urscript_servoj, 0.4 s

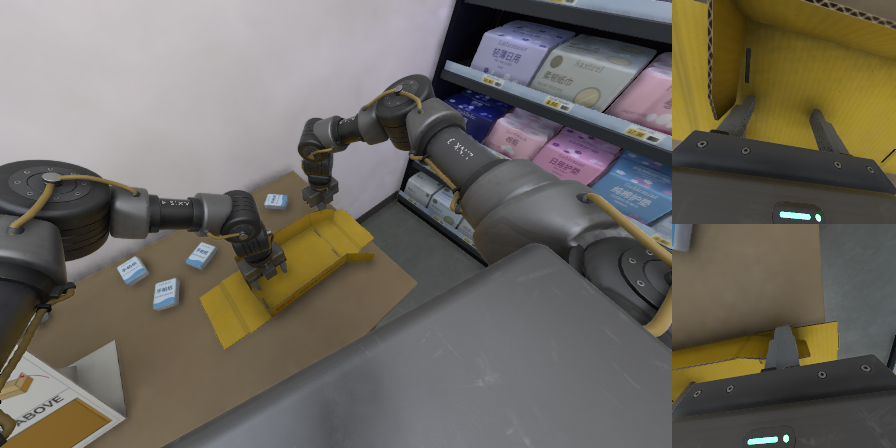R joints 88 17 -122 67 -58 10 -49, 609 -222 37, 1 0 -100, 23 -97 0, 0. L joints 88 -5 -126 88 -55 -1 16, 460 11 15, 1 0 -100, 22 -98 0, 76. Torso joints 798. Base. Camera 112 -33 665, 54 -26 -80, -44 -90 0
servoj([1.5349, 0.2904, -2.1332, 1.1677, -1.0194, 0.1808, -0.8634]) # right
rq_move(255) # right
servoj([1.5425, -0.0906, -2.1937, 1.5392, -0.9519, -0.0145, 0.2873]) # left
rq_move(78) # left
set_torso([0.798])
set_base([0.000, 0.000, 0.0000])

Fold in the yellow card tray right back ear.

servoj([1.5487, 0.3524, -2.0652, 1.4841, -1.0666, 0.0243, -0.6596]) # right
servoj([1.5186, -0.0984, -2.2083, 1.5085, -0.9393, -0.0166, 0.2709]) # left
set_torso([0.797])
set_base([0.000, 0.000, -0.0004])
